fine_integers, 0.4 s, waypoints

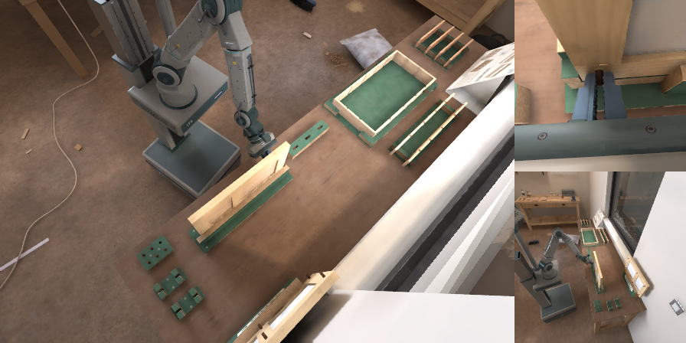R 585 -35 71, 69 -15 -70, -21 -98 0, 7. Base. Camera 755 -457 1041, -19 34 -92, 81 59 5
58459,-3463,7066,28060,-3008,11700,670,0,0,0

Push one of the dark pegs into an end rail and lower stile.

58463,-3456,7056,28061,-3008,11698,1870,5,-1,-5
